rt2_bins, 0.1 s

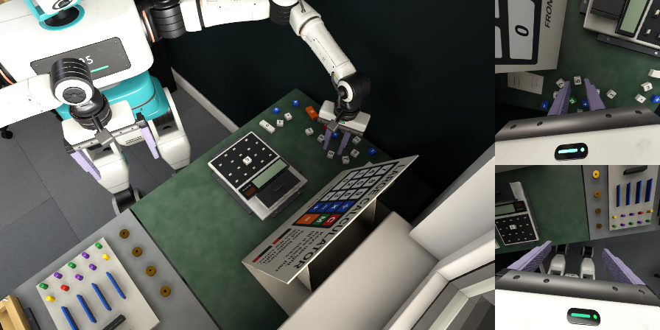R 373 8 255, 0 0 -100, 0 -100 0, 128. L 440 578 50, 0 0 -100, -77 -63 0, 35. Base. Camera 874 121 905, -49 19 -85, 41 91 -3

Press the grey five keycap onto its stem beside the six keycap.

0 128 128 128 128 128 128 0 128 128 128 128 128 128 186 128 128 128
